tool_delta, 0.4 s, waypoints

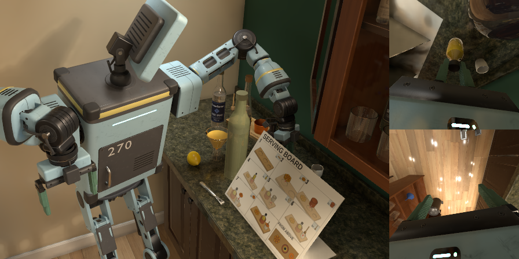R -288 650 733, 0 100 0, 77 0 64, 110. L 395 885 1275, 17 97 -16, 70 -1 71, 25. Base. Camera 1891, 1 52 86, 100 -2 0

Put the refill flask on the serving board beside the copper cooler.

R500500500 L536615424489500453475 B500500500
